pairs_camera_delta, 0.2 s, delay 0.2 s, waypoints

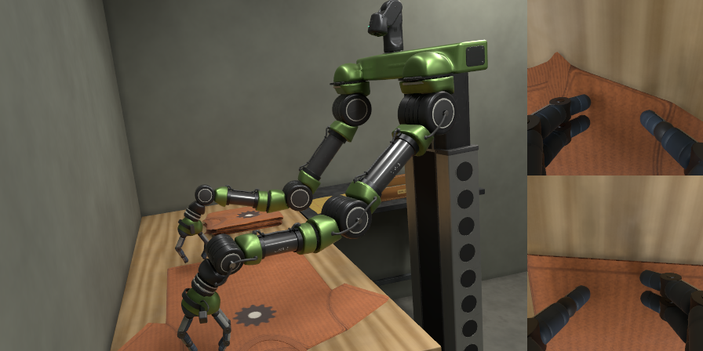R -254 300 1707, 12 97 20, 93 -18 32, 50, tips 0 -34 145, 12 33 147, -12 33 147. L -134 409 1109, 11 97 20, -99 13 -8, 49, tips 0 34 145, 12 -32 147, -12 -32 147. Base. Camera 646, -12 -97 -20

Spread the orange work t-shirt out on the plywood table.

R: position x=+2 y=+21 z=+2 rotation rx=+0.0 ry=-0.2 rz=+0.1 grip=+1 thumb thumb_x=+0 thumb_y=+0 thumb_z=+0 index index_x=+0 index_y=+0 index_z=+0 middle middle_x=+0 middle_y=+0 middle_z=+0 | L: position x=+1 y=+22 z=+3 rotation rx=+0.0 ry=+0.4 rz=+0.0 grip=-1 thumb thumb_x=+0 thumb_y=+0 thumb_z=+0 index index_x=+0 index_y=+0 index_z=+0 middle middle_x=+0 middle_y=+0 middle_z=+0
